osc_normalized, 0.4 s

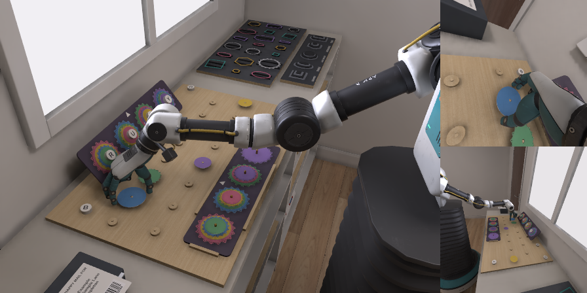R 686 -115 32, 1 1 -100, 86 50 1, 78, tips 15 0 124, 23 93 126, 6 93 125, -10 40 66, -22 39 60. Base. Camera 378 585 756, 9 -79 -61, -99 -13 2

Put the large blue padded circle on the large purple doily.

[-0.007, 0.002, 0.000, 0.000, 0.000, 0.000, -0.25, -0.001, 0.049, 0.001, 0.001, -0.026, 0.000, 0.000, -0.050, -0.005, 0.000, 0.000, 0.000, 0.000, 0.000, 0.000, 0.000, 0.000, 0.000]
